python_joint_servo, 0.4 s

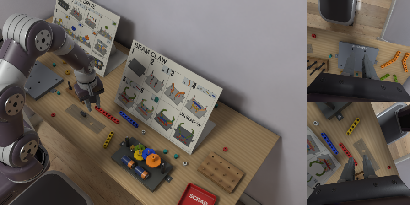R joints -14 12 36 104 0 28 -56, 382 -108 138, -1 0 -100, -94 34 1, 25. L joints 26 -1 36 121 0 23 -26, 291 300 156, 0 0 -100, -1 100 0, 23. Torso joints 646. Base. Camera -15 -738 1029, 49 40 -78, 64 -77 0
right.servo_j([-0.246, 0.211, 0.630, 1.812, -0.004, 0.495, -0.971])
right.gripper.move(0.025)
left.servo_j([0.452, -0.010, 0.636, 2.120, 0.006, 0.399, -0.452])
left.gripper.move(0.023)
torso.move(0.646)
base.move(0.000, 0.000, 0.000)

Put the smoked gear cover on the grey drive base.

right.servo_j([-0.428, 0.280, 0.612, 1.735, 0.013, 0.513, -1.098])
left.servo_j([0.453, -0.009, 0.636, 2.119, 0.008, 0.399, -0.455])
